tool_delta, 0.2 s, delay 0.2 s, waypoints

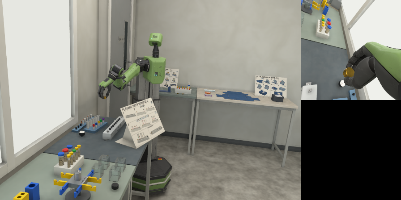R -307 484 1877, -11 99 2, -68 -6 -73, 21, tips 15 28 124, 23 64 125, 6 64 125, -10 43 55. Base. Camera 803, 1 25 97, 100 -6 0

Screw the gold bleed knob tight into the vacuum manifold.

R500499500500500501485t501513497i499493498m500494498r500499501 B500500447
